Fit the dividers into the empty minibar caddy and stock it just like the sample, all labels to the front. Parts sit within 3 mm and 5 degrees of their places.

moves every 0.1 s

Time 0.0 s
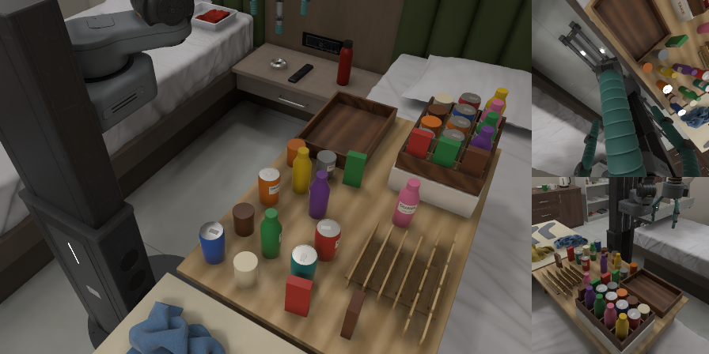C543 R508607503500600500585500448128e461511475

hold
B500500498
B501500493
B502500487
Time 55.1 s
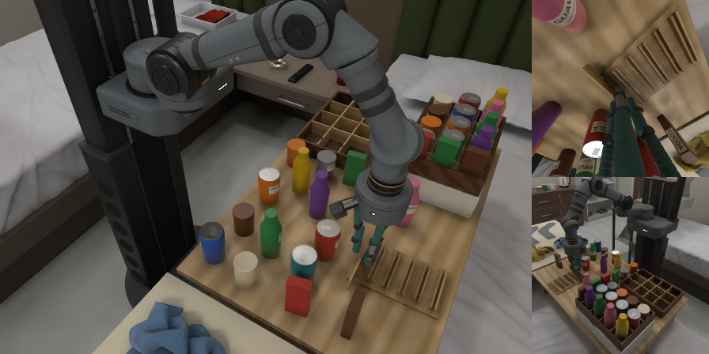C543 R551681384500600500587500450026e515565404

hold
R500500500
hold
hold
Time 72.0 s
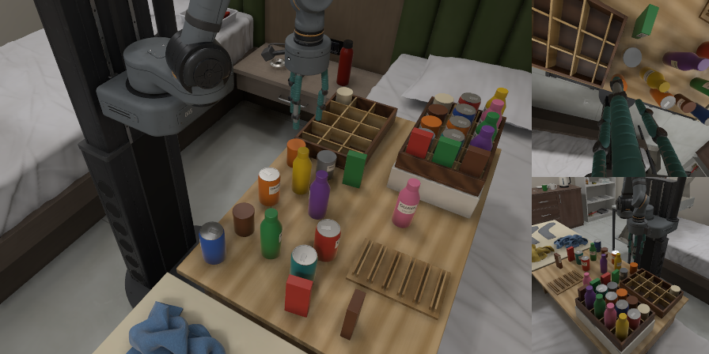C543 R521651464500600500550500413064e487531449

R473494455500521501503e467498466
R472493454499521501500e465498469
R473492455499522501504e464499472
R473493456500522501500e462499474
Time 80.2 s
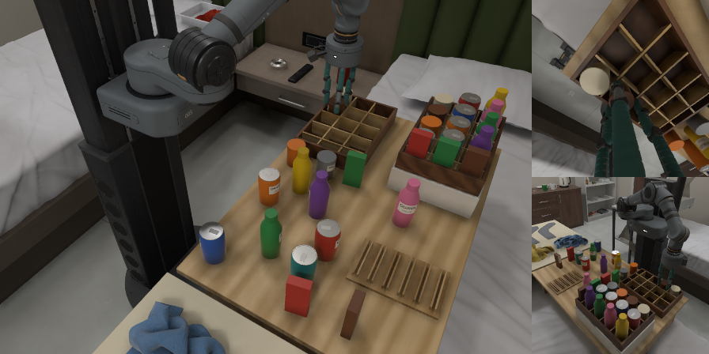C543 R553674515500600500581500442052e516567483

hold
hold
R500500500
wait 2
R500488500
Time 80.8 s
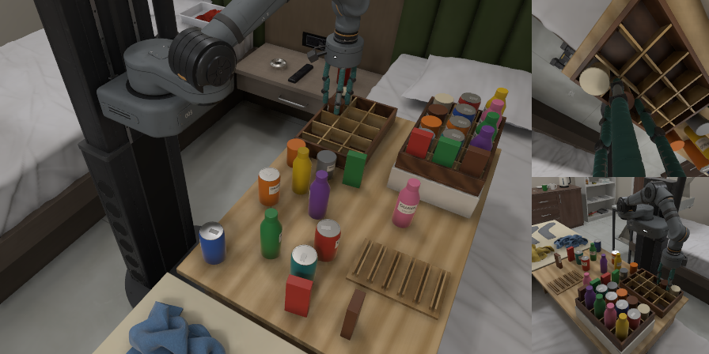C543 R553674515500600500581500442058e516567483

R499476498500500500503
R492473487500502500500
R483477475500503500504
R477485464500505500500
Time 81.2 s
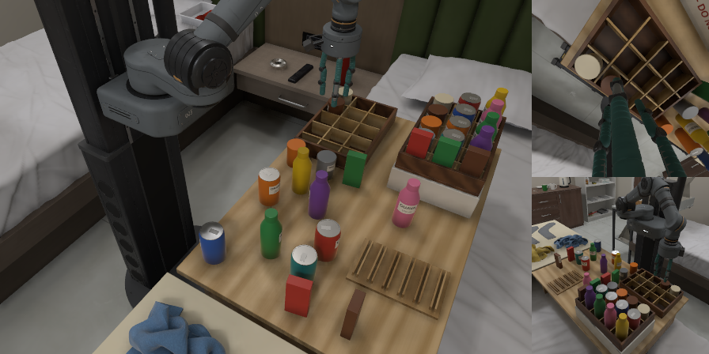C543 R548663508501600500579499439062e511559477

R473493459500506501503
R471499457500505501500
R471501457499505501500
R471502456499506501500
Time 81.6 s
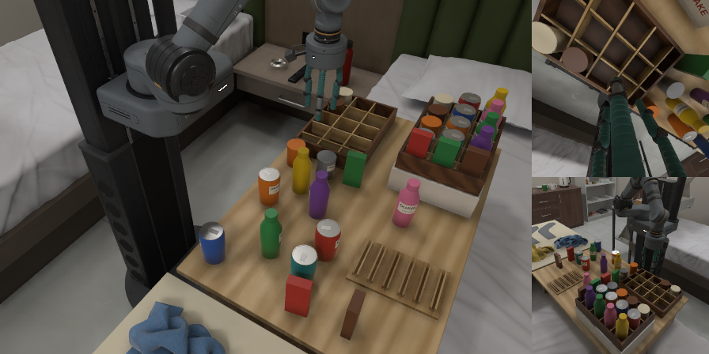C543 R535662489501600500574499432065e500551464

R472503457500506501504
R472504457500506501500
R473504458499506501500
R477505466499504501500
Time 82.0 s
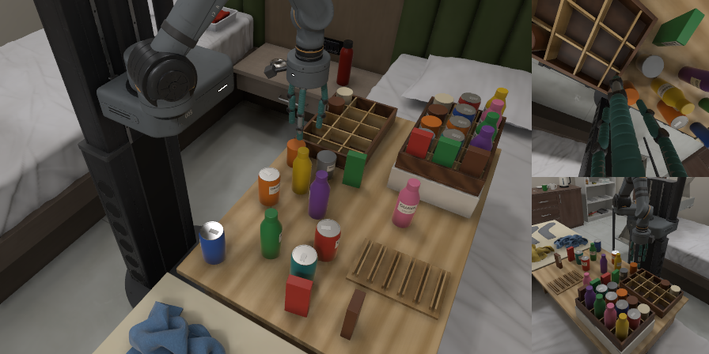C543 R523664471501600500567500426069e491545453

R484506476500503501500e488501487
R492505487e494502493
hold
hold
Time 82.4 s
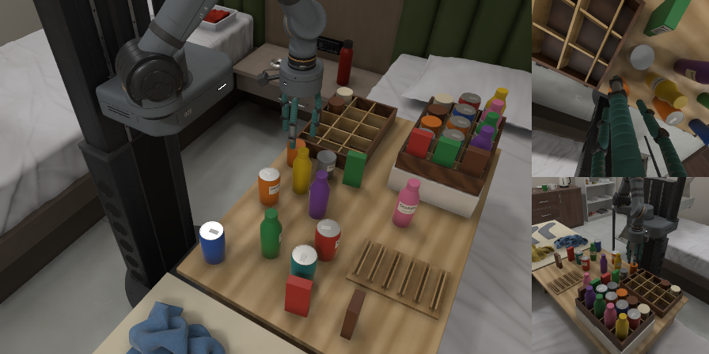C543 R520666466500600500566500425069e487545450

hold
R499509501
R499519501499499500500
R499523501
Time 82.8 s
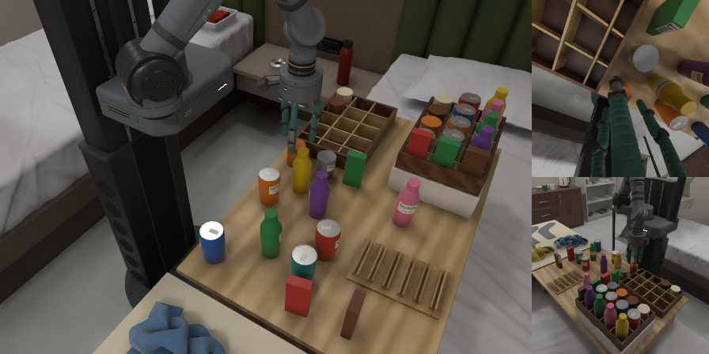C543 R520671467500600499567500425069e490548451

R500521501500500500460
R500513500501500500460
R500505500500500500460
R500501500500500499460
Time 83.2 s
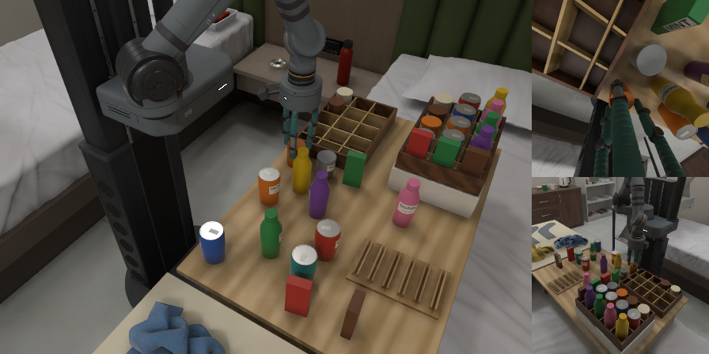C543 R520676467500600499567500425049e493552453

R500500500500500499460
R500500500500500500490
R500500500500500500490
R500500500500500500490
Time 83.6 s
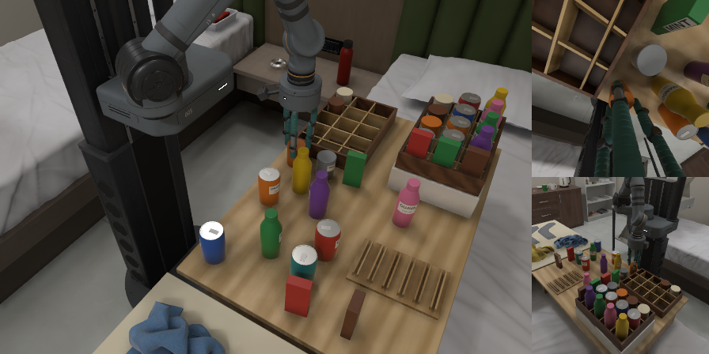C543 R520676467500600499567500425047e492552453

hold
hold
R500487500
R501473501
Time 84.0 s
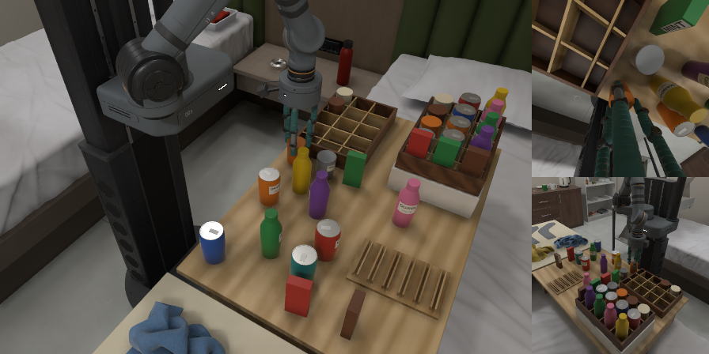C543 R520672467500600500567500425047e491550452

R504462506500499500500
R509460514500498500500
R518471527499496501500
R525485537499494501500
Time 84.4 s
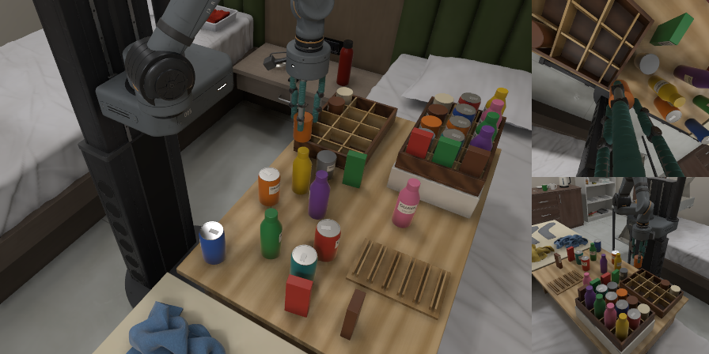C543 R524658473500600500569500428047e488543452

R529496543500494500500
R530501544500494499500
R529503543500493499500
R528504541501493499500e522518526
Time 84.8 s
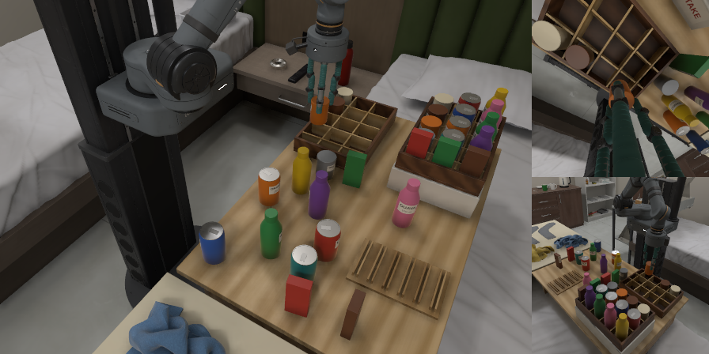C543 R538658494499600499577500436047e500548464

R523506533501495499500e519517522
R515507523501497499500e514513517
R508505512501498499500e506507508
hold
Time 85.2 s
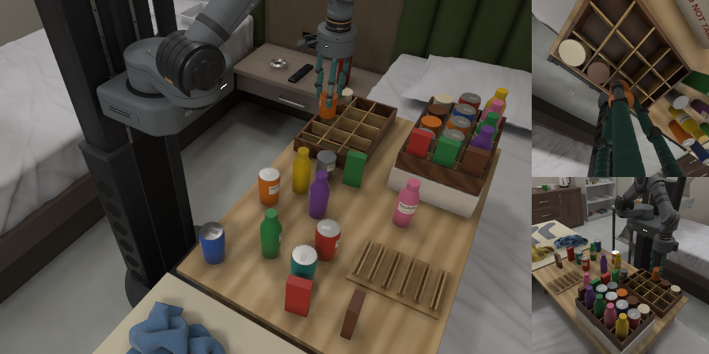C543 R544660502499600499579500439047e506554472

hold
hold
R501507500500501500500
R501514500500501501500
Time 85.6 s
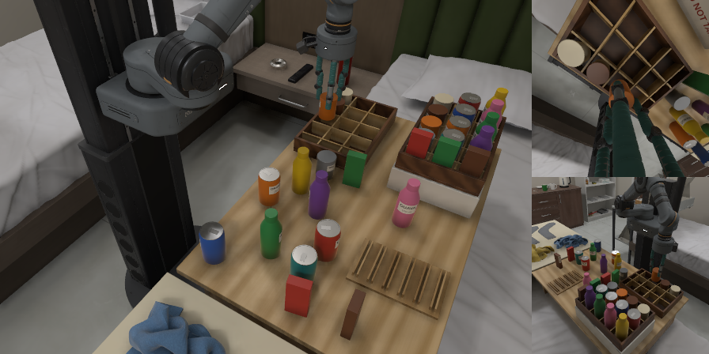C543 R544662502500600499579500439047e506555471

R501518500
R500520500
R500521500
R499520500
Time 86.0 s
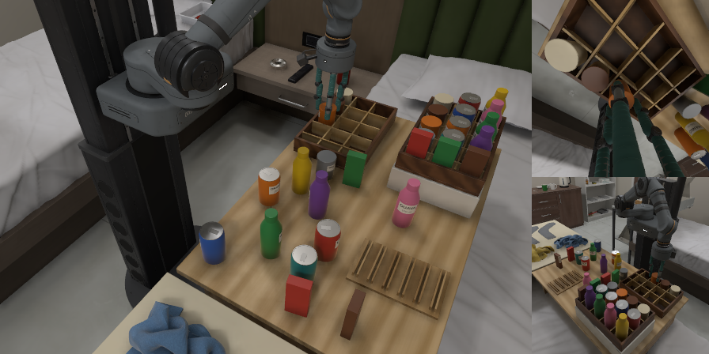C543 R544670502499600500579500438047e509560473

R500513500
R500506500
hold
R500501500500500500510
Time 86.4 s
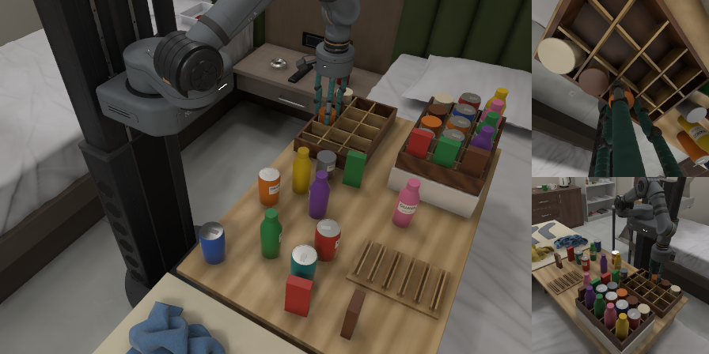C543 R544674502500600500579500438047e510562474

hold
hold
hold
hold
hold
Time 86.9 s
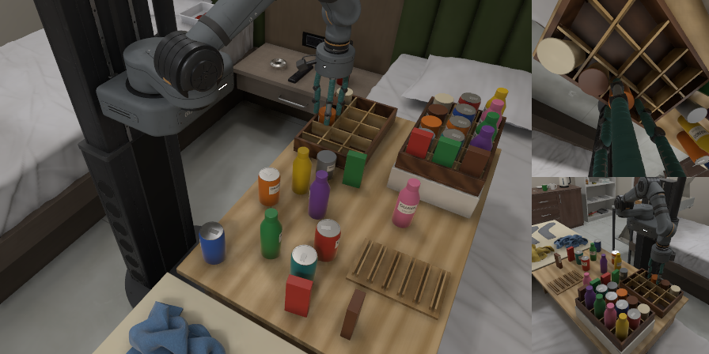C543 R544674502499600500579500438058e510562474

R500488500
R500476498500502500500
R499474490500512500500
R498478481499524500500
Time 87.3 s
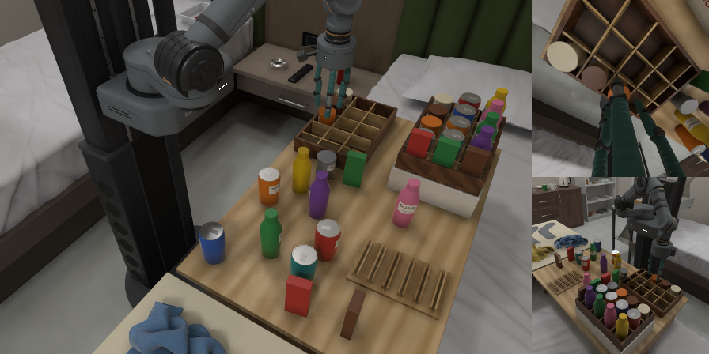C543 R544666500500600500574500432058e508557471

R498486474499532500500
R497494471500536500500
R496498470500537500500
R497499470500537500503e490499479
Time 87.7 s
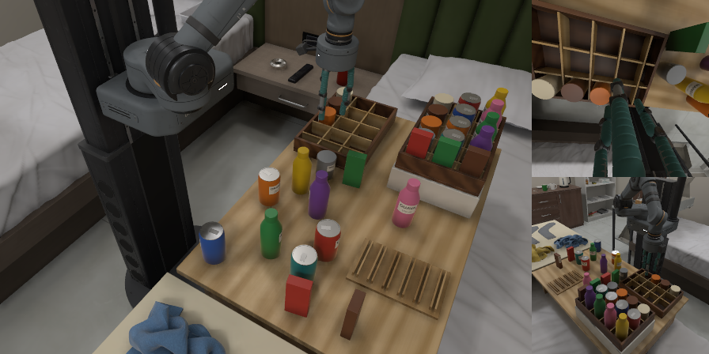C543 R543662488500600500530500405058e504553463

R497500470499537500500
R497501470499537500500
R497501471500536500500
R496502471500536500500
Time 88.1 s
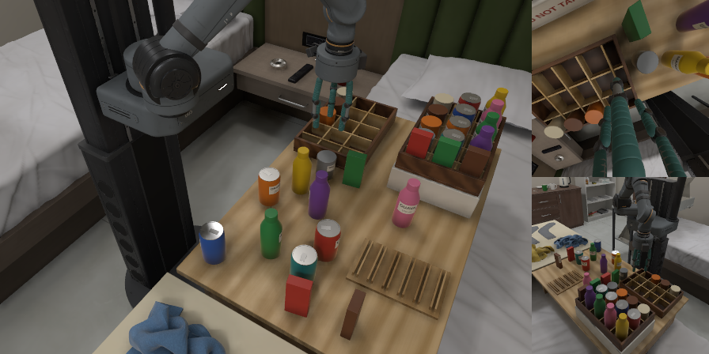C543 R541662475500600500474500403061e500552454

R496502470500537500500
R497502470500537500500
R497503470500537500500
R497504472499535500500
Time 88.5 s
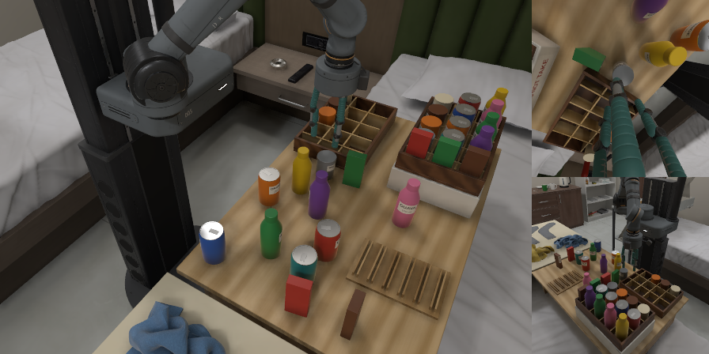C543 R540663462500600500427500432061e497552446

R497505477499529500500
R498505483500522500500
R499503491500512500500
hold
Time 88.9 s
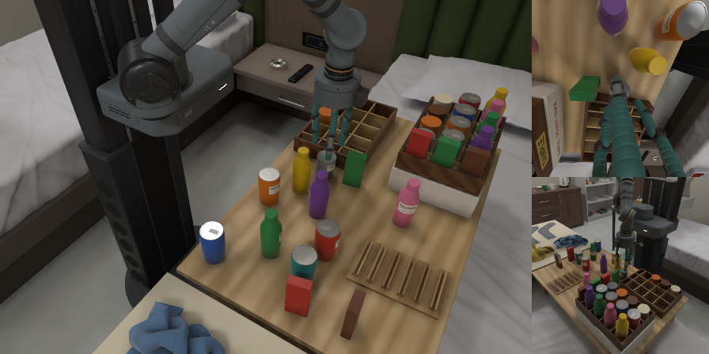C543 R538665454500600500408500461061e496552442

hold
hold
R500500500
R500502500
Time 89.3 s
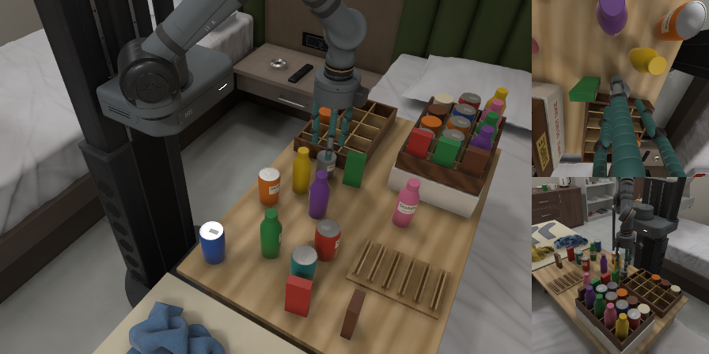C543 R538665454500600500408500460061e496552442

R500510501
R500519501
R501522501
R501521500500500499460
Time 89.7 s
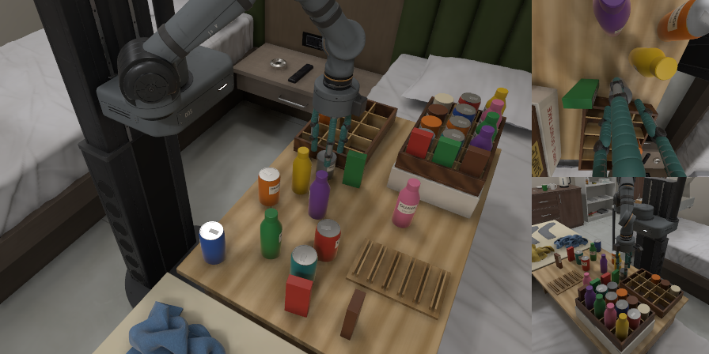C543 R538672455500600500408500460061e499556444

R500513500500500499460
R499505500500500499460
R500501500500500500460
R500500500500500500460
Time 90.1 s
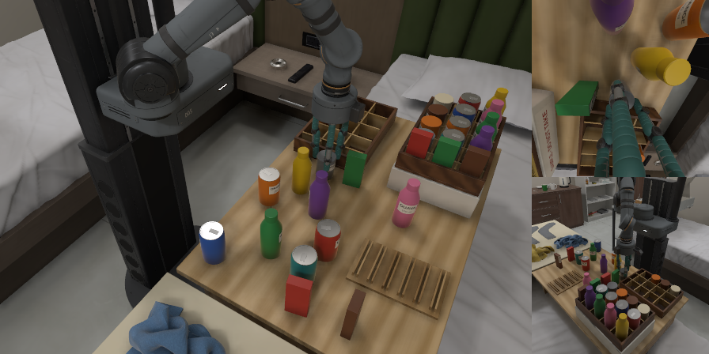C543 R538676455501600500408500460049e500558444

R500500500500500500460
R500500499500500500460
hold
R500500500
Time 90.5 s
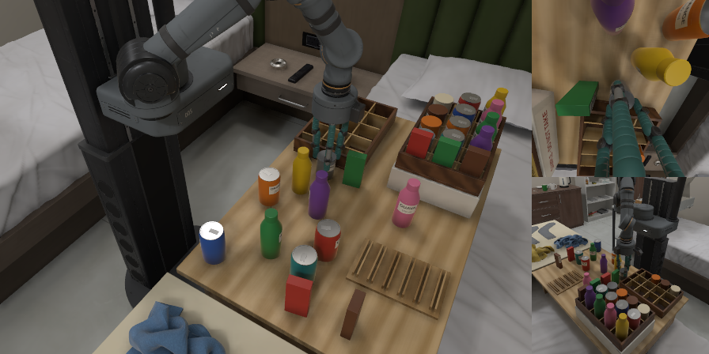C543 R538676455500600500408500460048e500558444

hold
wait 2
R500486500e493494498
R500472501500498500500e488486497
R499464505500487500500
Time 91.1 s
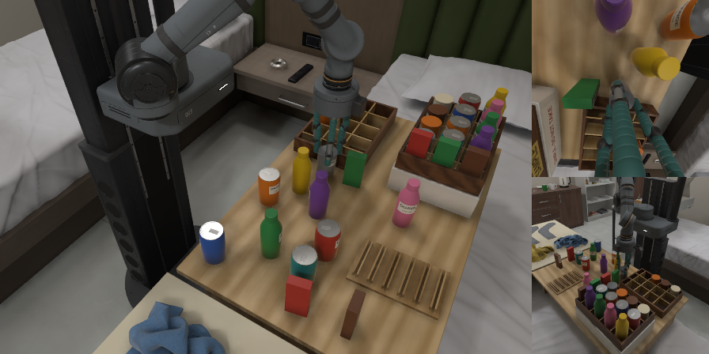C543 R539672455501600500408500460048e497555443

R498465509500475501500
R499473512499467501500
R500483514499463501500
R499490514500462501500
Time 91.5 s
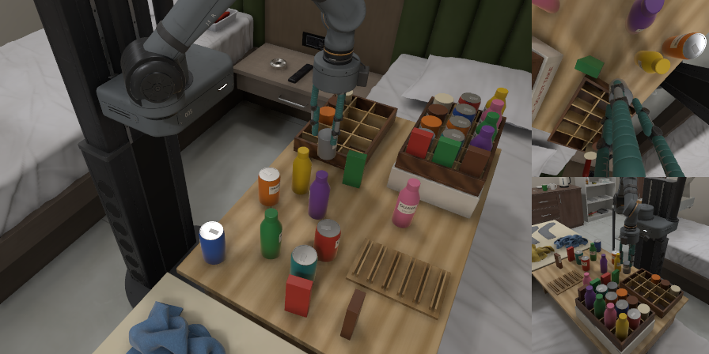C543 R538658460500600499437500423049e494548445

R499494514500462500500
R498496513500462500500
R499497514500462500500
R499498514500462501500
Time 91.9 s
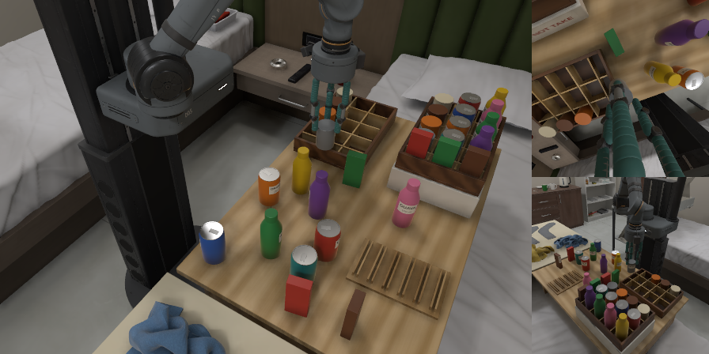C543 R538656466501600499490500401048e494546448

R499499514500462501500
R499499514500463501500
R498499514500463500500
R498499513500462500500
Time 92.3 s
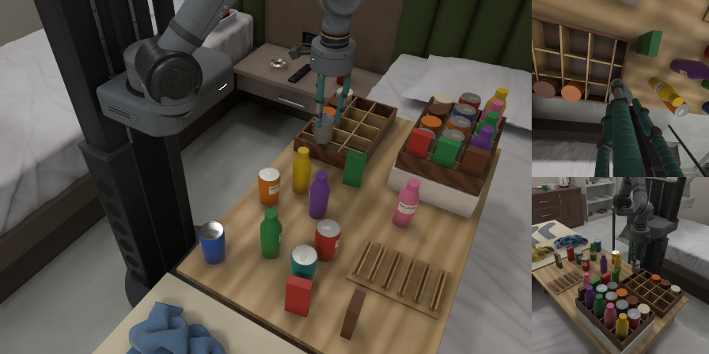C543 R537655471500600499539499408048e496545452

R499499514501462500500e499503506
R499499514501462500500e500502506
R498499513500462500500
R499499513500462500500
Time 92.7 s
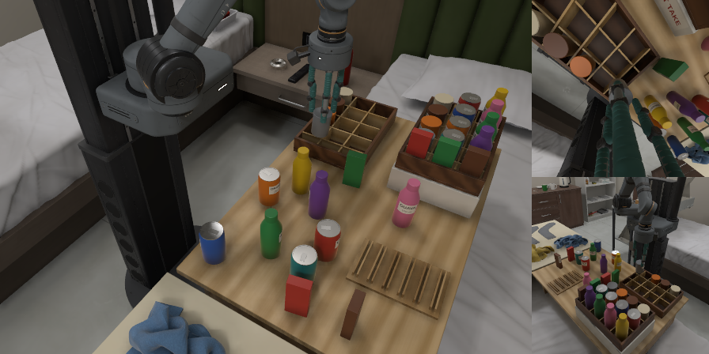C543 R537655478501600500587499450048e496545455

R499500514500462500500
R499501514500462500500
R499502514500462500500
R499504514500462500500
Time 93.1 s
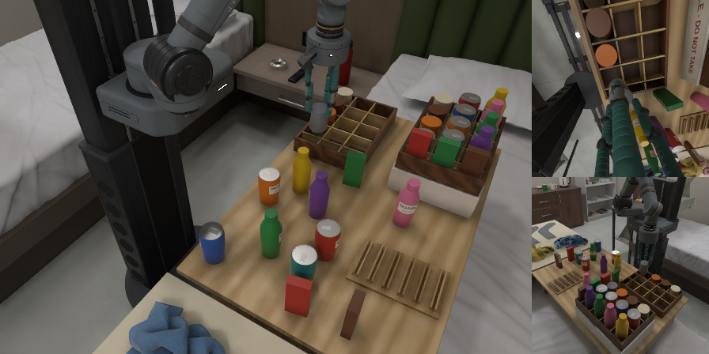C543 R536655484500600500600500506048e497545459

R499506513500464500500
R499510510500471500500
R499513507500479500500
R499509504500489500500
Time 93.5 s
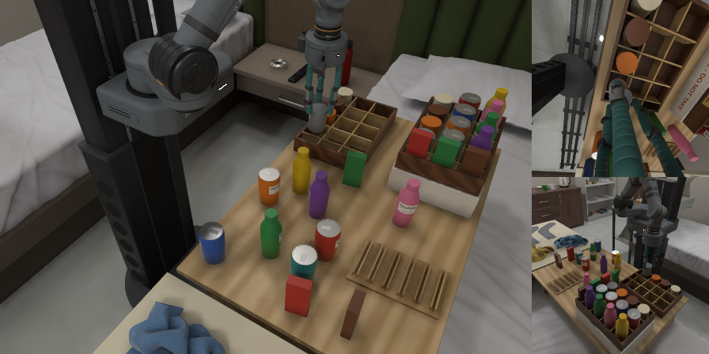C543 R536659488500600500587500549048e500547463

hold
R500500500
R500500499500500500500
hold
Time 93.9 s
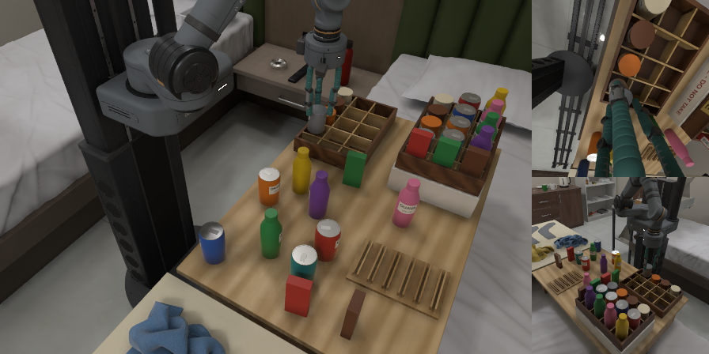C543 R536660489500600500586500552048e500547463

R500500500
R500501500
R500503501
R500504500
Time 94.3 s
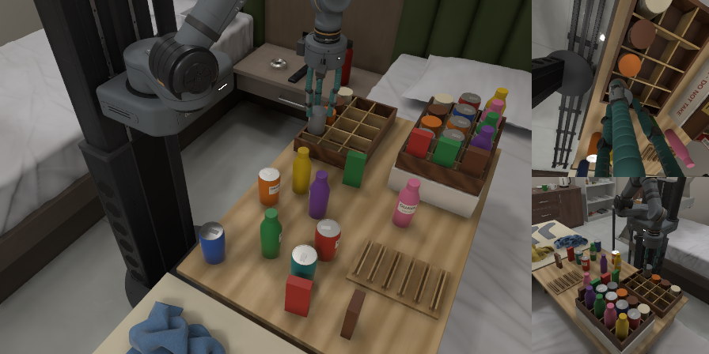C543 R536661489500600500586500552048e500548463

R500505500500500499500
R500506500
R501506500
R501506500
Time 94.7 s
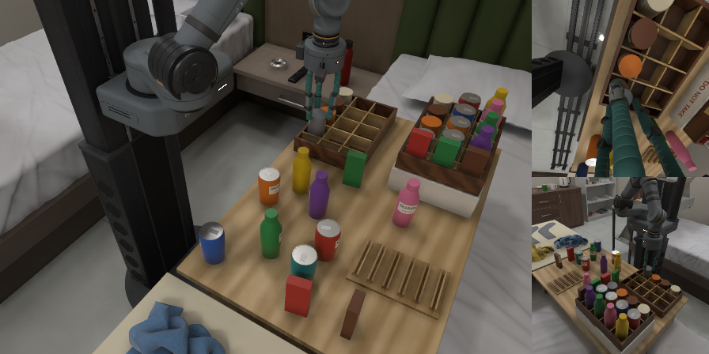C543 R536664489501600500586499552048e501549464

R501506500
R500505500
R500505500500499499500
R500506500
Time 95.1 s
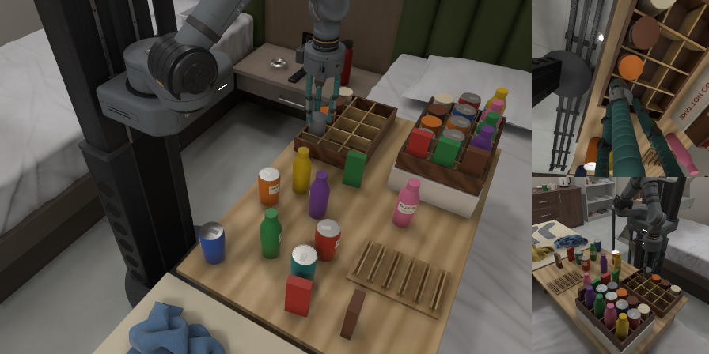C543 R536666489501600500585499552048e502550465

R500506501
R500506501
R500506500
R500506500
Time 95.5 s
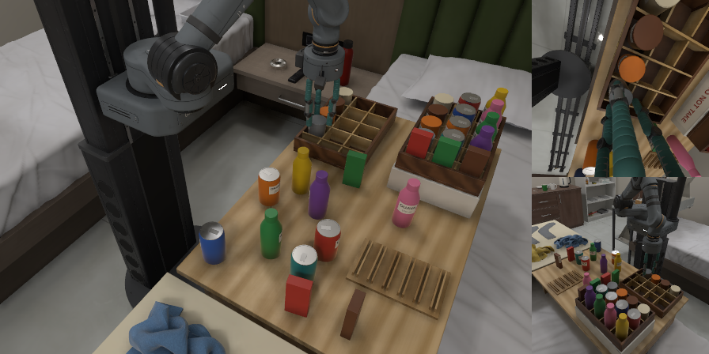C543 R536669489502600500585499552048e503552466

R500505500500500499500e499507501
R500504500
R500503500
hold
